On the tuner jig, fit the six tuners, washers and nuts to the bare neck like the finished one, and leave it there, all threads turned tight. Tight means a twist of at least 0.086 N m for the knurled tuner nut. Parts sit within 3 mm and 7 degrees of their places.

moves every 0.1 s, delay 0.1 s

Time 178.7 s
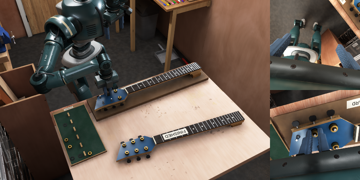C546 R464752487500600500590500543014e394712467 L473700548500600501444501417110e522662603

hold
hold
R500500500500501500510
hold
R500500500500500500500
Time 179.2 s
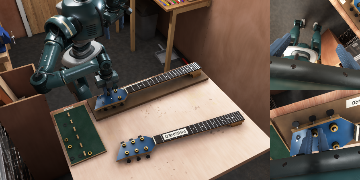C546 R464752487500600500591500541017e394712467 L473700548500600501444501417110e522662603

hold
hold
hold
R500493499
R498487498
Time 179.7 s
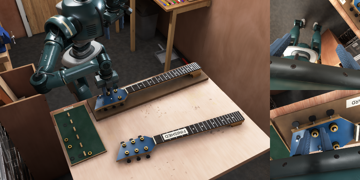C546 R464752487500600500591500541024e394712467 L473700548500600501444501417110e522662603

R493484494500499500500
R486486490500496500508
R480492484500489500500
R476497480500482500500
